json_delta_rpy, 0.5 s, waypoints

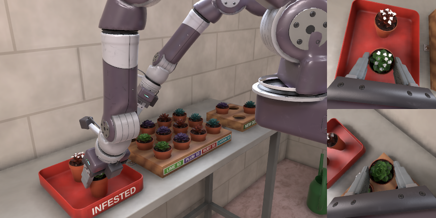R 591 164 967, 35 45 -82, 79 -61 1, 57. L 441 383 907, 59 -4 -81, -6 -100 0, 57. Camera -124 688 1297, 68 -66 -32, -70 -71 -2

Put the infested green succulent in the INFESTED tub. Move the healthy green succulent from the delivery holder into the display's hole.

{"right": {"position": {"x": 1.2, "y": 0.9, "z": -48.0}, "rotation": {"roll": 0.2, "pitch": -0.4, "yaw": -0.9}, "grip": 0.58}, "left": {"position": {"x": 0.0, "y": 0.1, "z": -0.1}, "rotation": {"roll": 0.1, "pitch": 0.0, "yaw": 0.1}, "grip": 0.79}}
